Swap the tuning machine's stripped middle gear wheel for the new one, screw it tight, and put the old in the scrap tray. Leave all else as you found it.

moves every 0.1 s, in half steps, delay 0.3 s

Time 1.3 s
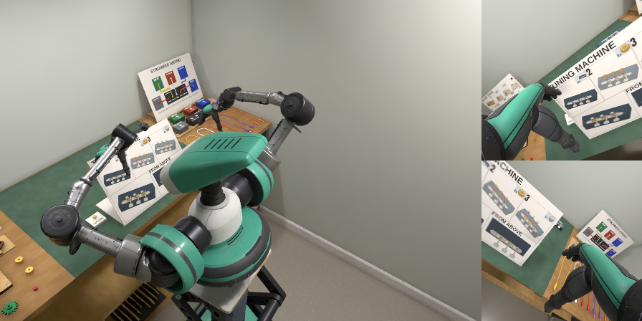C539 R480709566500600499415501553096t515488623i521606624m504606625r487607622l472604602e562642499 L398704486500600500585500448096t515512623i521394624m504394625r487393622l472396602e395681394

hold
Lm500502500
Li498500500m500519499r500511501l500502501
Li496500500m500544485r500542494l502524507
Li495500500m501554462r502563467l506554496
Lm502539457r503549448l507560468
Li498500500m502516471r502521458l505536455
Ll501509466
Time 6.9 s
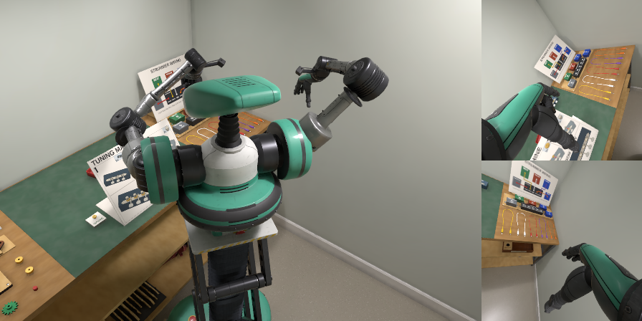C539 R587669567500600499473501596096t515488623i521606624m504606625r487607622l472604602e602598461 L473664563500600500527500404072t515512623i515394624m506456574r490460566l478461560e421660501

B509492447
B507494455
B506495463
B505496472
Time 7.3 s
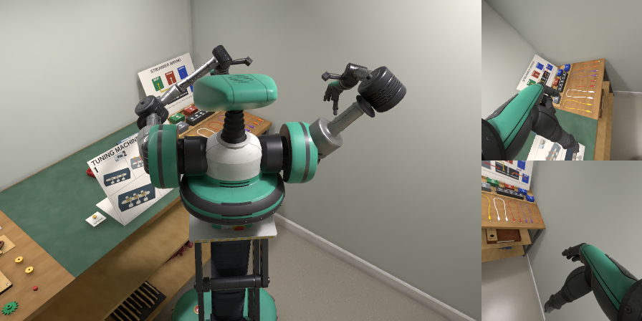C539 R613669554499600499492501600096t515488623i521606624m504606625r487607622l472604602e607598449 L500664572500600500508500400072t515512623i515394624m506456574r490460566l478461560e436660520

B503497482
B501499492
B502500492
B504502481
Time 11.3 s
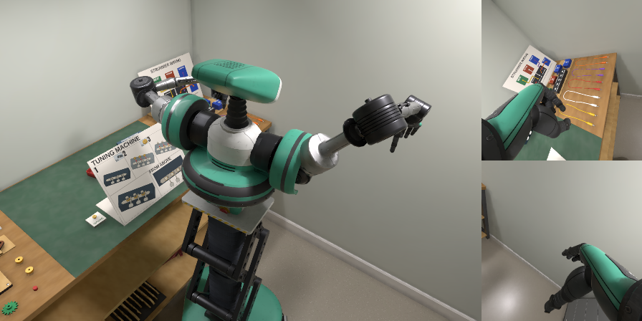C539 R654669495499600500549501587096t515488623i521606624m504606625r487607622l472604602e591597413 L490695597501600500523499403008t516471624i516439625m506457575r490460565l479461559e413659551

L385542530501470502500
L385542530501470502500
L385542530501470502500
L384542529500470500500
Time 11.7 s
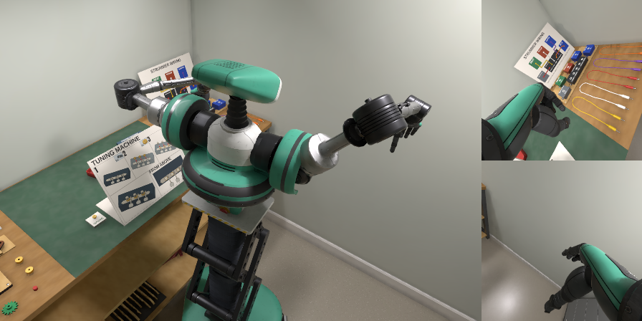C539 R654668495499600500549501587096t515488623i521606624m504606625r487607622l472604602e591597413 L465704604501600500544499410007t515469624i515438625m506456574r490460566l479461560e402656538

L384542524500470500500e486496473
L383542516501468502500e485498471
L381542508501470502500
L382540503501470502500
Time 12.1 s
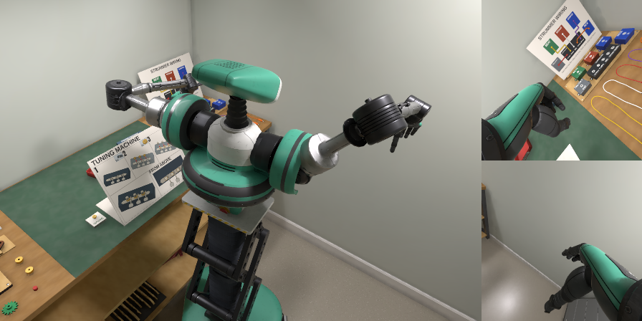C539 R654669495499600500549501587096t515488623i521606624m504606625r487607622l472604602e591597413 L441713610500600500562499422008t515470624i515437626m506456574r490460566l479461560e397653530

L382542503501470502500
L382542503501470502500
L380542504500470500500
L380542504500470500500
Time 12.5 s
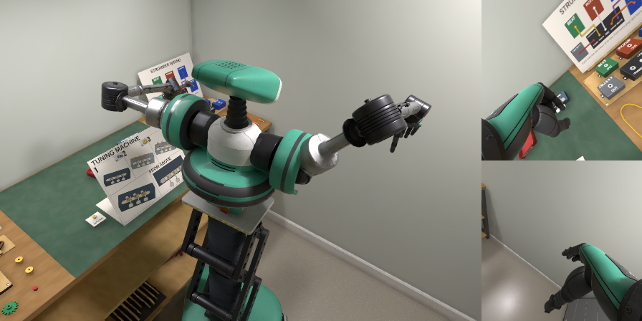C539 R654668495499600500549501587096t515488623i521606624m504606625r487607622l472604602e591598413 L416722613500600499578500437008t515470624i515437626m506456574r490460566l479461560e395652525

L386544504501470502500
L405552502501476502500
L428560501503482501500
L461558501503490501500
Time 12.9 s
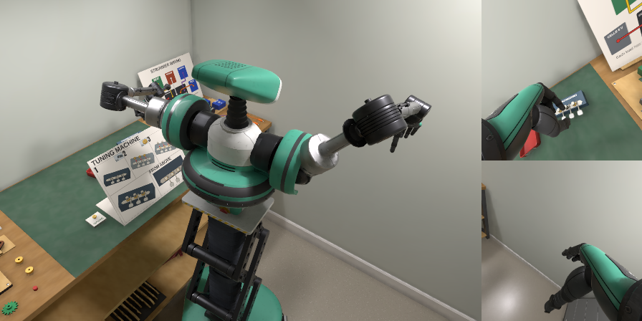C539 R654669495499600500549501587096t515488623i521606624m504606625r487607622l472604602e591598413 L388732614501600499591499459008t515470624i515437626m506456574r490460566l479461560e395652526

L487550501
L500530500
hold
L502500499
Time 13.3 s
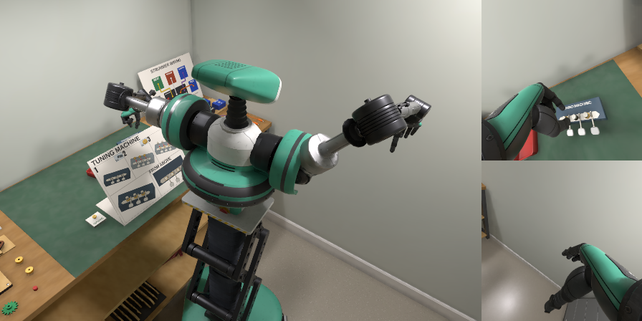C539 R654668495499600500549501587096t515488623i521606624m504606625r487607622l472604602e591598413 L375743614501600500595499469008t515470624i515437626m506456574r490460566l479461560e397655530

hold
hold
hold
hold
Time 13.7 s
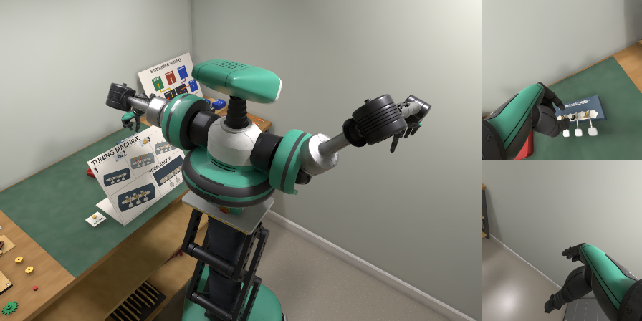C539 R654669495499600500549501587096t515488623i521606624m504606625r487607622l472604602e591598413 L375747614500600500595500469008t515470624i515437626m506456574r490460566l479461560e398656532

hold
L503498501
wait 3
L497508499500522500500t500501500
L497516497501546502500
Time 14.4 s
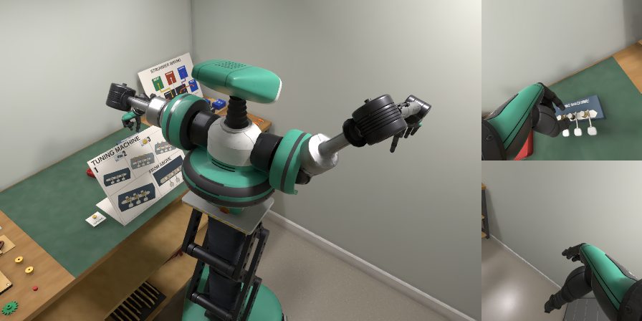C539 R654669495499600500549501587096t515488623i521606624m504606625r487607622l472604602e591598413 L375747614500600500595500469008t515470624i515437626m506456574r490460566l479461560e398656532

L496518495502562504500
L496518495503570503500
L493520494503572503500e489488474
L494520496505568502500e492496482
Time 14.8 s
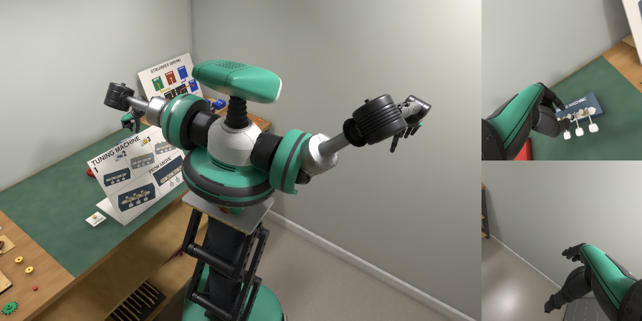C539 R654669495499600500549501587096t515488623i521606624m504606625r487607622l472604602e591598413 L375749614499600501583502444009t515471624i515437626m506456574r490460566l479461560e396654529

L497520497504556500500
L498520496502544499500
L499520498500534500500
L498520501500528500500
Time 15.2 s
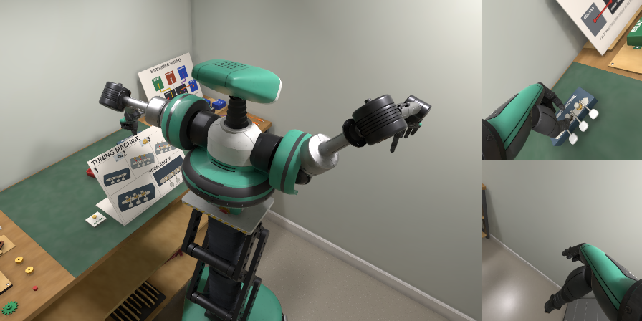C539 R654669495499600500549501587096t515488623i521606624m504606625r487607622l472604602e591598413 L374754614498600504548505413009t515471624i515437626m506456574r490460566l479461560e395653525

L498512501500516500500
hold
hold
hold
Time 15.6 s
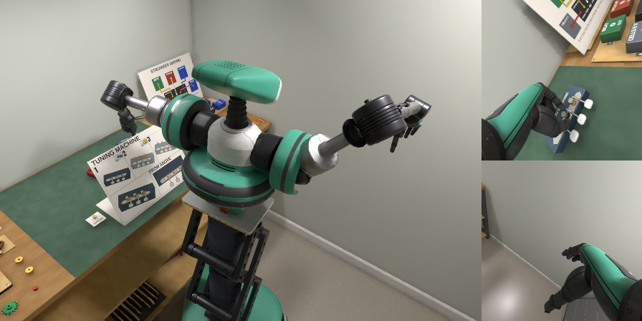C539 R654668495499600500549501587096t515488623i521606624m504606625r487607622l472604602e591598413 L373758614498600504530505405009t515471624i515437626m506456574r490460566l479461560e396654528

L500500500
hold
hold
hold
L499498498t500495500i500506500
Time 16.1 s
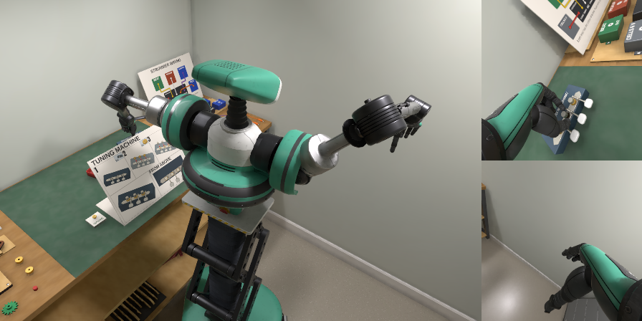C539 R654668495499600500549501587096t515488623i521606624m504606625r487607622l472604602e591598413 L373758614498600504530505405009t515471624i515437626m506456574r490460566l479461560e396654528

L497498497
Lt500495500i501506500
L499498498t500496500i500501499
Lt500496500
L499500498500498500500t500496499i501509498
L501500497500486500500t502486495i504520494m500500498r500500498l500500498
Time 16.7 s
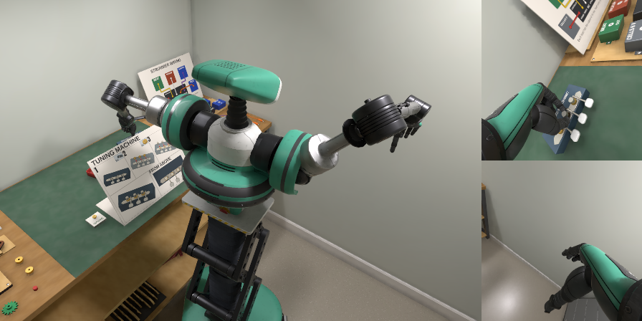C539 R654669495499600500549501587096t515488623i521606624m504606625r487607622l472604602e591598413 L373758613498600504530505405002t515466624i515440626m506457574r490460566l479461560e396653528

L502500499500474500500t503477490i506529488m500500497r500500497l501500497
L500500500500468500500t503475488i505532484m500500497r500500497
L500500500501466502500i505530485m500500497r500500497l501499497
L499498498501456502500m500500497r500500497
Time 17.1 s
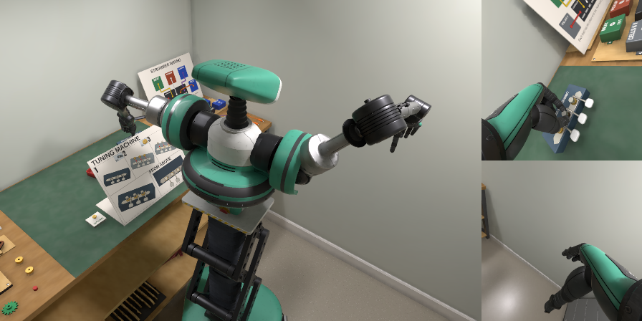C539 R654669495499600500549501587096t515488623i521606624m504606625r487607622l472604602e591598413 L373758613498600504533504406000t515463624i516440626m506456573r490460566l479461559e396653528

L499498498501440502500t505475489m500500497r500500497l500500498
L499498498500444500500m500500497r500500497l500500498
L500498496498468501500
Lt510474489m500500497r500499497l500499498
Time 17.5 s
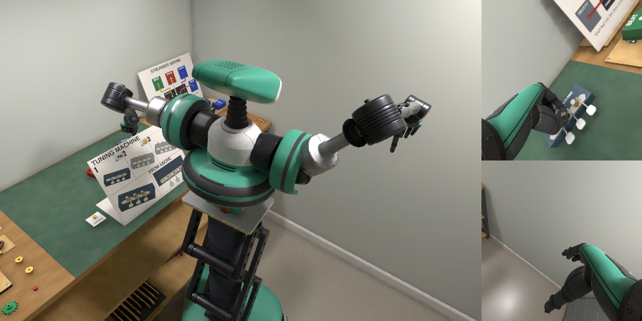C539 R654669495499600499549501587096t515488623i521606624m504606625r487607622l472604602e591598413 L373758614497600504557505418000t513463623i516443626m507456569r490460562l479460555e396655528

L500498496
Lm500500497l500499498
L500498496500490500500
L500500496500472500500t510474489i505528487m500499498r500499499l500499499
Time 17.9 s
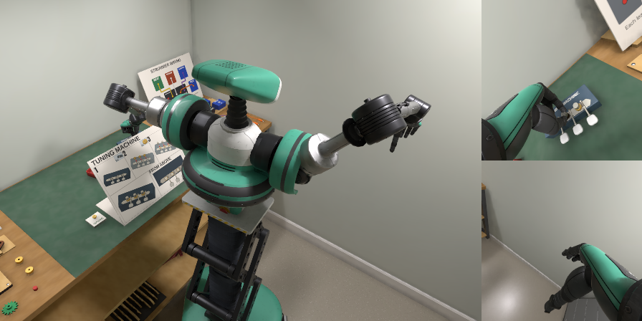C539 R654669496499600499549501587096t515488623i521606624m504606625r487607622l472604602e591598413 L373758614496600503576505435000t511463623i516443626m507456565r490460558l479460553e397657530

L500500496500468500500
L500498496498480501500
L499500494498494501500t512474488r499498499
hold
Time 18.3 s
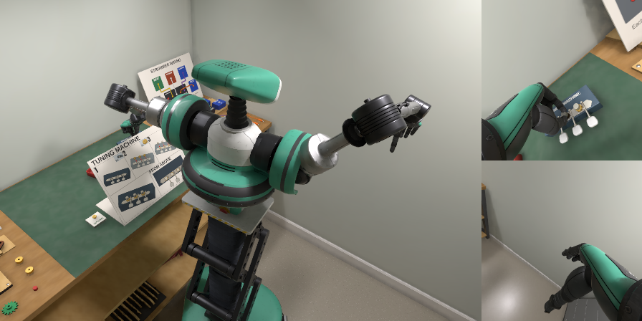C539 R654668496499600499549501587096t515488623i521606624m504606625r487607622l472604602e591598413 L373758614496600503583505445000t511463623i517443626m507455563r490459557l478459551e398658532

hold
L499500494498482501500
L499500494498468501500t514474488
L501500493500474500500
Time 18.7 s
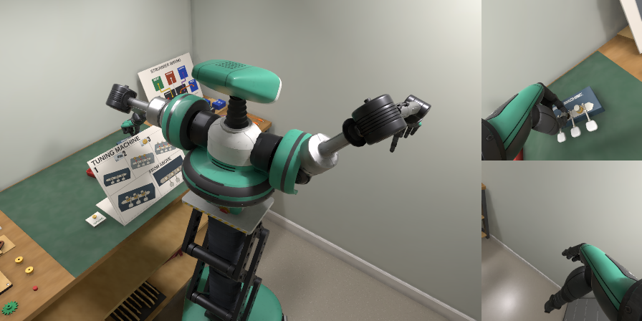C539 R654669496499600499549501587096t515488623i521606624m504606625r487607622l472604602e591598413 L373758614495600503586506449000t510463623i517443626m507455562r490457556l478458551e398658532

hold
hold
hold
L503500501495504493500t502480492i504522490
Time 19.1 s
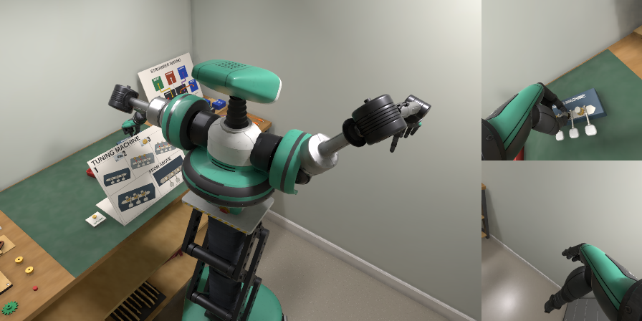C539 R654669496499600499549501587096t515488623i521606624m504606625r487607622l472604602e591598413 L373758614495600502592506462000t513463623i517443626m507455562r490457556l478458551e399660534

L502498506495514489500t496494499i501507498
L502498506496542491500t493502501i500499500
L502498504498570494500t494502500i500498500
L502498499499584498500t497502500i500499500
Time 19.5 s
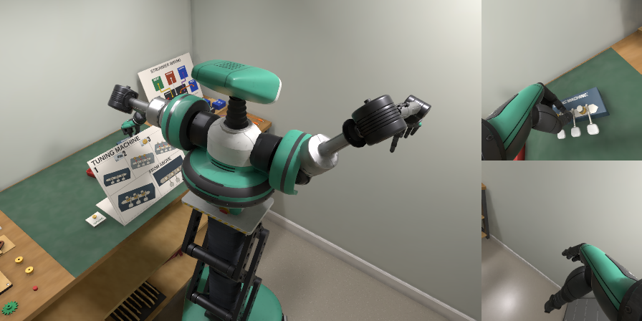C539 R654668495499600500549501587096t515488623i521606624m504606625r487607622l472604602e591598413 L373758612496600501593504463000t525462623i516443626m507455562r490457556l478458551e399660534

L499498498501584497500t499503500i500499500
L499498498501566497500t499505500i500496499m500500502r500501501l500501501
L497498499502544499500t498503500r500501502
L500498500500532500500t498502500i500498499m500500505r500502506l501502505
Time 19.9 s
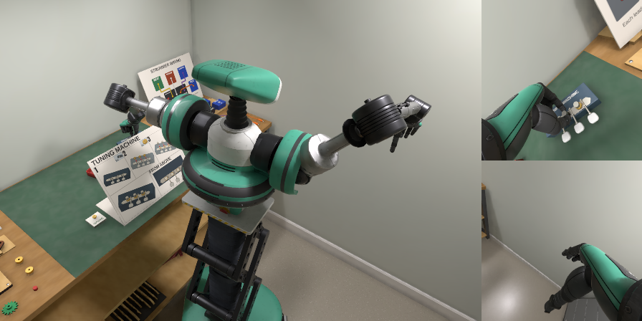C539 R654669495499600500549501587096t515488623i521606624m504606625r487607622l472604602e591598413 L373757613500600499569500427003t519465624i515439627m507455562r490457556l478458551e397656529

L497498499500528500500t498500501i499500500m500501508r500501504l501501503
L497498499500528500500t498500500i500501500l501502503
L496498500500530500500m499499504r500502503l500501504
L498498501500534500500t499500500m499500502
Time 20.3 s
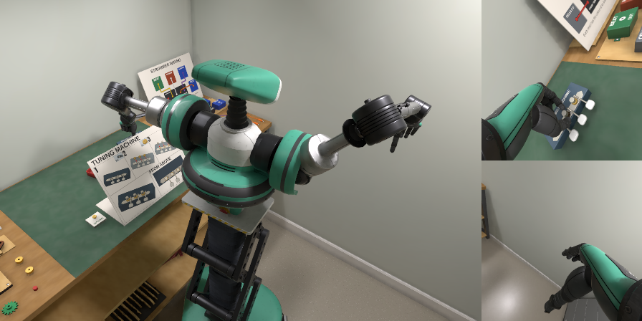C539 R654669495499600500549501587096t515488623i521606624m504606625r487607622l472604602e591598413 L373757613500600499535499406008t517469624i516436625m507456566r490459560l478460554e396655528

L500500500500536500500m500500502r500501503
Re502500499 L502500499500538500500l501500501e496532486
L501498502502538499500
L503498503502532499500m500500501r500499501
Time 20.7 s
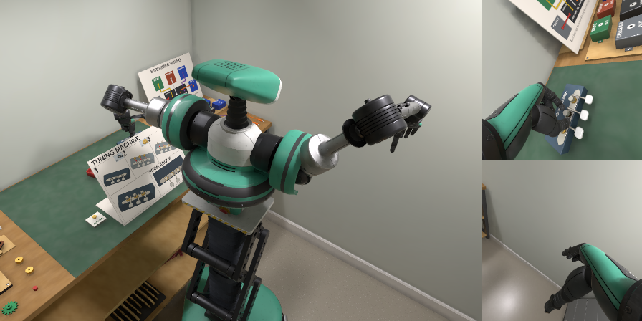C539 R654669495499600500549501587096t515488623i521606624m504606625r487607622l472604602e591598413 L372757613500600499516499401008t515469624i516436626m506456572r490461563l478461558e395657526

L503498501500518500500r500499501
L500498500500506500500r500499501
hold
hold
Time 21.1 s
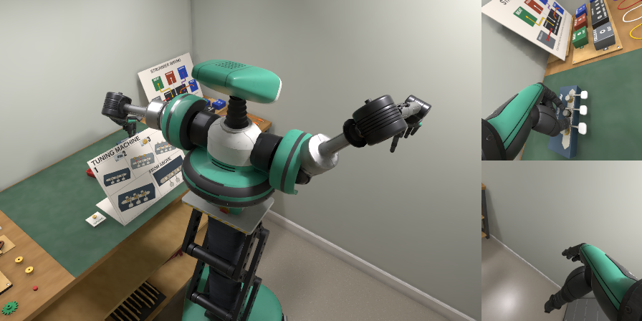C539 R654668495499600500549501587096t515488623i521606624m504606625r487607622l472604602e591598412 L373757613500600500491500400008t515469625i516436626m506456574r490461565l479461559e395663525

L500500500500498500500t500495500i500505500
hold
L503500501500496500500t500495500i500506500
L502500499500496500500t500495500i500500499
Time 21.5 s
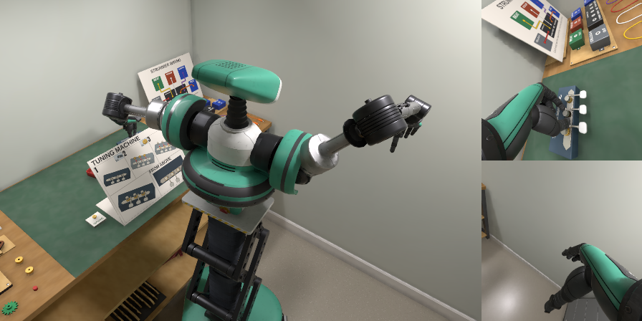C539 R654669495499600500549501587096t515488623i521606624m504606625r487607622l472604602e591598412 L373757613500600500488500401008t515469625i516436626m506456574r490460566l479461559e395663525

L502500499500494500500t500497499i501504499
L500500500500492500500t501491497i502511497m500500498r500500499l500499499
L500500500500484500500t502486494i503518494m500500497r500500497l501500498
L502500499500476500500t502483493i503520492m500500497l501500497
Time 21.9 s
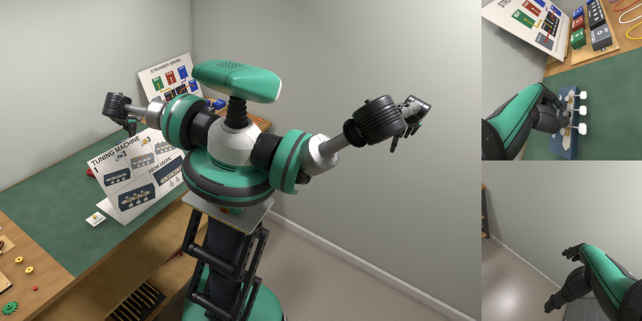C539 R654669495499600500549501587096t515488623i521606624m504606625r487607622l472604602e591598412 L373757613500600500491500400002t515465625i515440626m506456574r490460566l479461559e395663525

L501500497500472500500t502482493i503520492m500500497r500500497l501500497
L501500497500470500500t503482493i504520492m500500497r500500497
L502500499500470500500m500500497r500500497l500500498
L502500499500470500500m500500497r500500497l500500498
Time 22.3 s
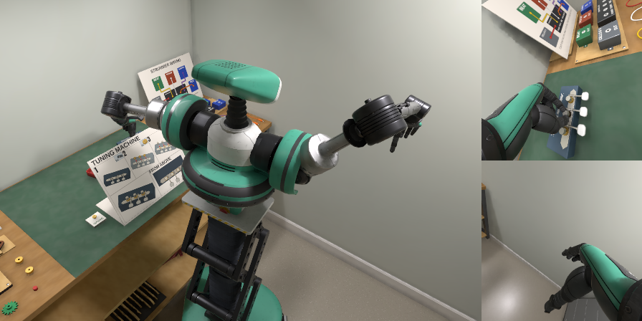C539 R654668495499600500549501587096t515488623i521606624m504606625r487607622l472604602e591598412 L373757613500600500502500400000t514463624i516441626m507456572r490460563l479461557e395661525

L504500498500470500500i501521491m500500497l500499498
L504502498500470500500t504483493m500500497r500499497l500499498
L504502498498468501500
L502502499498466501500t506482494i504520492m500500497l500499499
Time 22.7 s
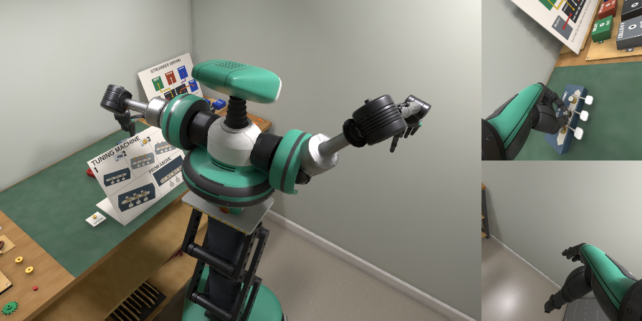C539 R654668495499600500549501587096t515488623i521606624m504606625r487607622l472604602e591598412 L372757613500600500526500404000t514462623i519441626m507456567r490460559l479461554e396655528

L502502499500466500500
L502500499500466500500m500499498r500499499l500499499
L503502501500464500500
L503502503501442502500
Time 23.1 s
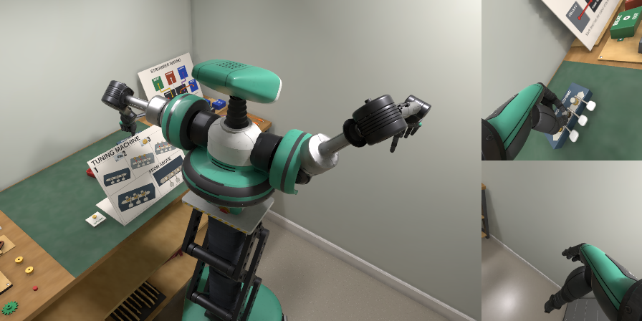C539 R654669495499600499549501587096t515488623i521606624m504606625r487607622l472604602e591598412 L373757613500600499545499411000t513462623i516441626m507456564r490459557l479460552e396654529

L505502502501416502500t507483493i500521491r499498499
L503502503499400503500
L503502503498394501500
L503502503498394501500t508481493i503519492
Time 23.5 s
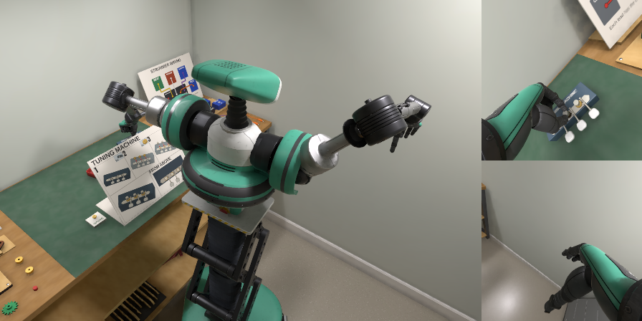C539 R654668495499600500549501587096t515488623i521606624m504606625r487607622l472604602e591598412 L373757613500600500570500429000t513462624i520442626m507455562r490458556l478459551e397655530

L505502502500396500500
L505502502500412500500
L503502503498434501500
L503502503498448501500
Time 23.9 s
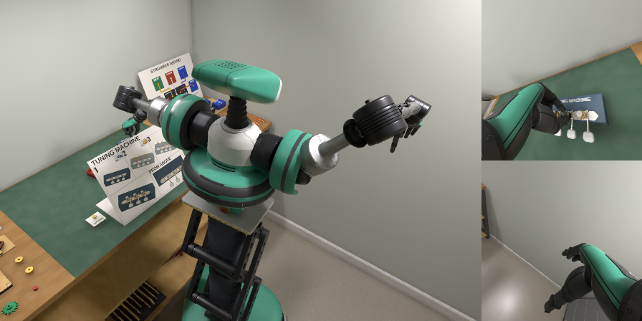C539 R654669495499600500549501587096t515488623i521606624m504606625r487607622l472604602e591598412 L373757613500600500600500494000t515463624i516442625m507455562r490457556l478459551e403663539

L502502504498452501500
L502502504500460500500
L503502503500478500500
hold
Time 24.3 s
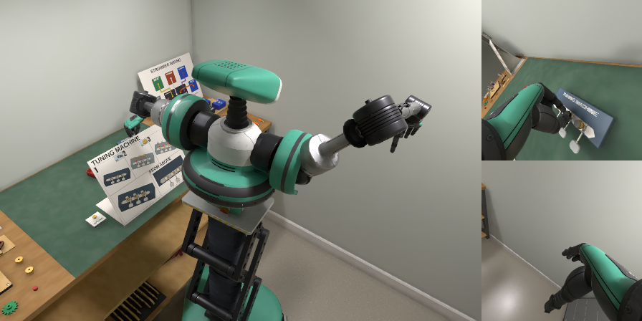C539 R654669495499600500549501587096t515488623i521606624m504606625r487607622l472604602e591598412 L373757613500600500589500545000t517463624i516441626m507455562r490457556l478459551e414673549

Lt503482493
hold
L500502504499502498500t502490497i502511497
L499502503499506498500t500499500i500501500
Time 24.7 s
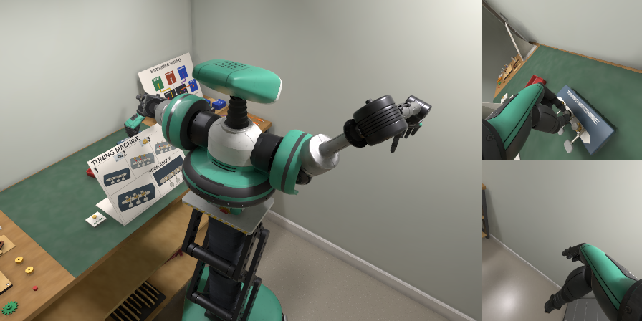C539 R654669495499600500549501587096t515488623i521606624m504606625r487607622l472604602e591598412 L374757613499600500579501561000t518462624i516441626m507455562r490457556l478459551e424678555

L499502503500518500500t500501500i500499500
L498502501500540500500t500502500i500499500e432456464
L498502501499556498500i500499499
L500500496498562496500t501503500i500499499
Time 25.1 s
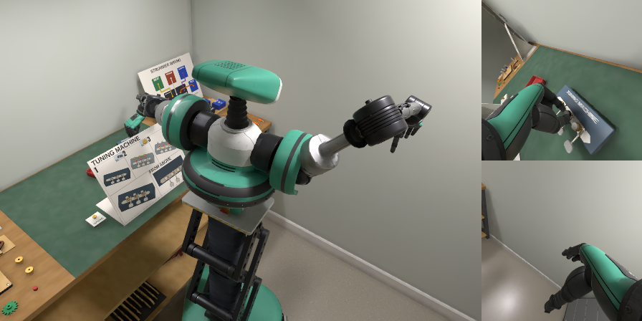C539 R654669495499600500549501587096t515488623i521606624m504606625r487607622l472604602e591598412 L374757613500600500580500560001t517463624i515440626m507455562r490457556l478459551e423678554

L501498497501576497500i500497500
L499498498501594497500t500503500m500500501
L499498498499604498500t499502500i499500500m500500502r500501502l501502503
L499496498499606498500t498502500i500501500m500502507r500502506l501502505
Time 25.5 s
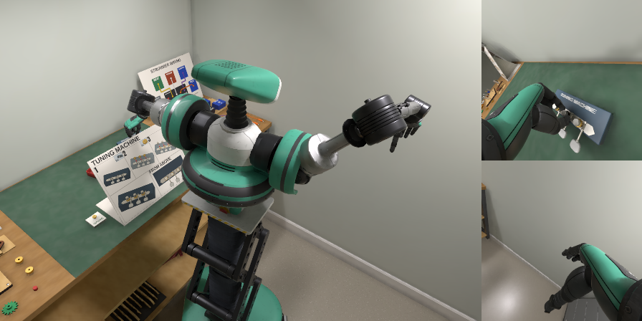C539 R654668495499600500549501587096t515488623i521606624m504606625r487607622l472604602e591598412 L373758614500600499596501528004t517465624i515438625m507455562r490457556l478459551e410669546

L497498499501606497500m500501504r500501504l500501504
L497498499501602497500t498501500m500501507r500501506l500500502
L498498501502576499500r500501505l500500502
L498498501502548499500m499500505r500502503
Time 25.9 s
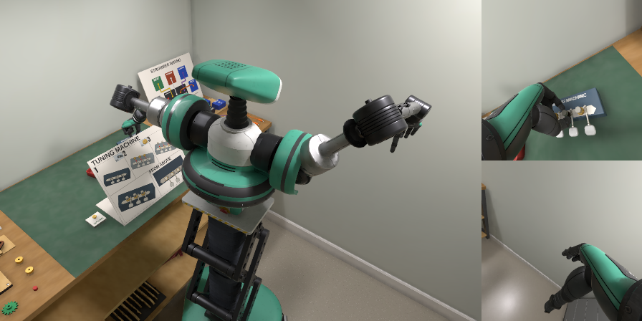C539 R654669495499600500549501587096t515488623i521606624m504606625r487607622l472604602e591598412 L373757613500600499587500450007t516469624i515436626m507456567r490459560l479461555e398657532

L498498501502532499500r500500502l501500502
L496498502500526500500r500500501
L498498501500526500500m500500501l500500502
L500500500499526498500
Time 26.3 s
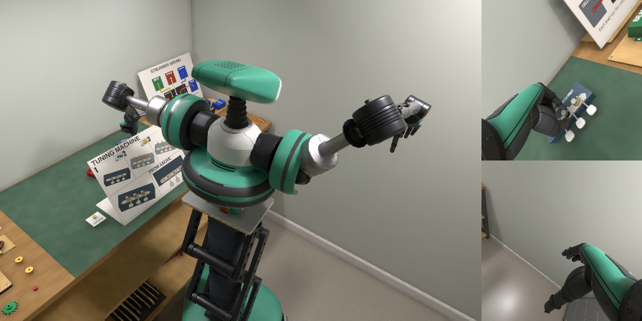C539 R654668495499600500549501587096t515488623i521606624m504606625r487607622l472604602e591598412 L373757613500600500552500415007t515469624i515436626m506457573r490460565l478461557e396654529

L497500499500526500500l500500501
L497498499500528500500
L498498501500528500500
L499498503500530500500
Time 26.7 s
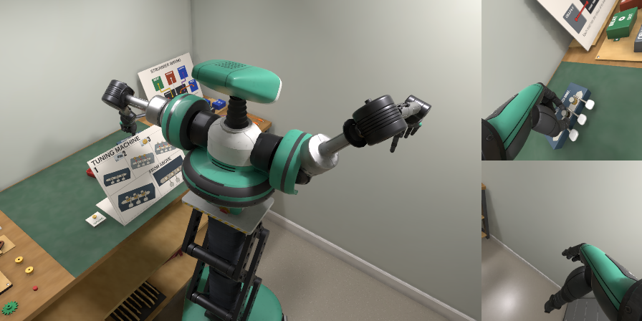C539 R654669495499600500549501587096t515488623i521606624m504606625r487607622l472604602e591598412 L373757613500600499537499407007t515469624i516436626m506457574r490460566l478461559e397653529

L500500500500532500500
L502500499500532500500
L502500499500532500500
Re499500498 L501498502500532500500e500524496
